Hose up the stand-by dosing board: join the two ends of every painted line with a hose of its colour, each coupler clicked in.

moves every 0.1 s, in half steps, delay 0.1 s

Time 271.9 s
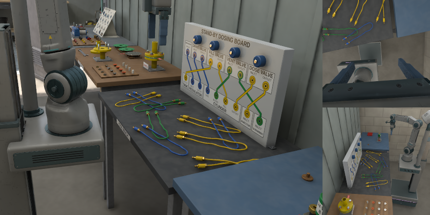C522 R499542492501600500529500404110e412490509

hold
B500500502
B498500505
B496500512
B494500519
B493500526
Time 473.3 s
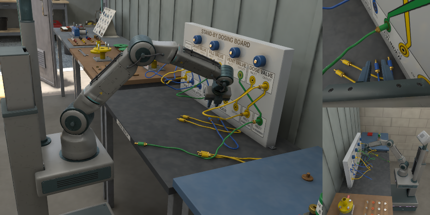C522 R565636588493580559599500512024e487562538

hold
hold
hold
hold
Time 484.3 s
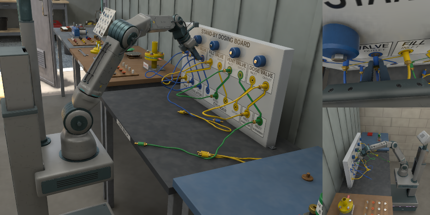C522 R552589648560575527541500409013e465549562

R538500517
R531502515
R509502504504498497500
R493502497500500502500
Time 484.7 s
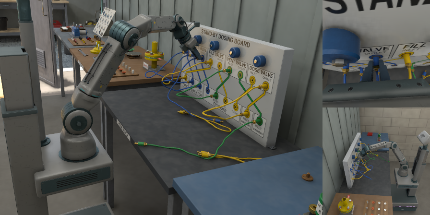C522 R553589648560575527541500409013e466550563

R493502497
R498502498498500502500
hold
hold
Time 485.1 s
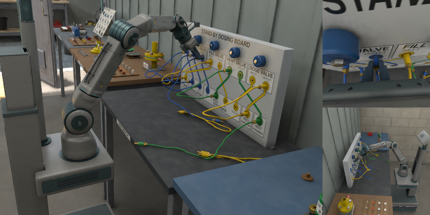C522 R553589648560575527541500409013e465550563

R500502500498500502511
hold
hold
hold
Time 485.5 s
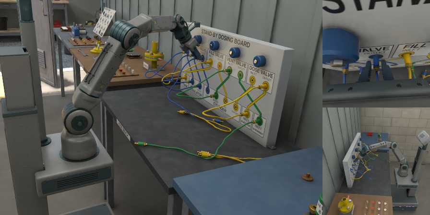C522 R553589648559576526541500409024e466550563

R493494497
R475474484
R453452468502500500503
R448446438
R460462416500500500503
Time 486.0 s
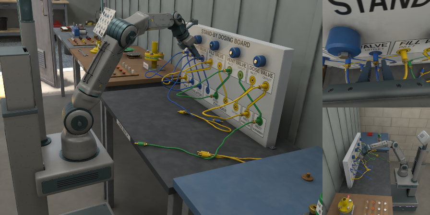C522 R549584646559576527541500409027e461547560

R480484394
R491504388498500502500
R498536392
R497564409500502502503
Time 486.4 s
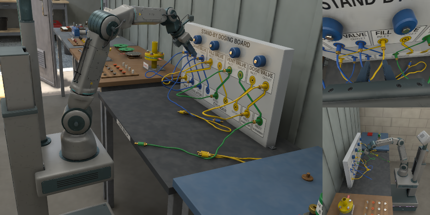C522 R543581624559576527541500409030e443538547

R495590430500504502500
R492602449498506502500
R493612465498506502500
R493616475500506502500
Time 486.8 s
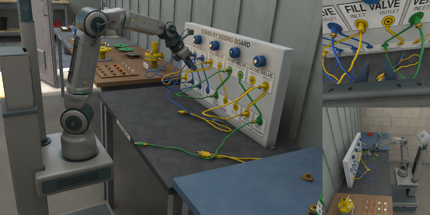C522 R542596611559577525539501408033e438537545

R496618478500508502500
R502616477498510502500
R515612473498512502500
R530604464500514500500e559518513
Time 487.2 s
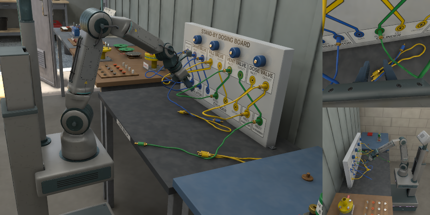C522 R542620606559577522534501406033e442538545

R556580453500518500500
R577552445500520502500
R593526444500520502500
R596514446500520500500
